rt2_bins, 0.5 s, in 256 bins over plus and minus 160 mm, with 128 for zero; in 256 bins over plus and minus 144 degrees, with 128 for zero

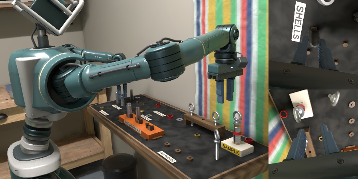R 509 -400 202, -1 0 -100, -100 1 1, 30. L 455 291 70, 0 0 -100, 100 0 0, 21. Base. Camera -151 -1025 484, 44 86 -25, 88 -48 -8

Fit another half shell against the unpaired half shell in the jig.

0 128 128 128 128 128 128 186 119 90 169 128 128 128 214 128 128 128
